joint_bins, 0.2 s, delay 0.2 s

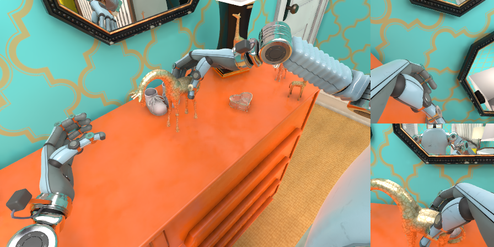R joints 19 46 -9 128 44 -61 62, 515 -114 1009, 2 65 -76, 100 0 2, 40, tips 16 56 129, 24 114 128, 7 111 127, -11 118 122, -27 112 107. L joints 9 18 11 104 91 -47 34, 543 141 1016, 2 -99 12, -100 -1 7, 71, tips 16 -46 128, 25 -133 127, 6 -133 127, -11 -134 122, -27 -137 106. Torso joints 409. Camera 122 201 1358, 57 -45 -69, -67 -74 -7

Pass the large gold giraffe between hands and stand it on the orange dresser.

143 112 115 124 111 117 138 59 128 128 128 128 128 128 128 128 128 128 128 128 128 128 128 128 128 128 128 128 128 128 168 128 128 128 128 128 128 128 128 128 128 128 128 128 128 128 128
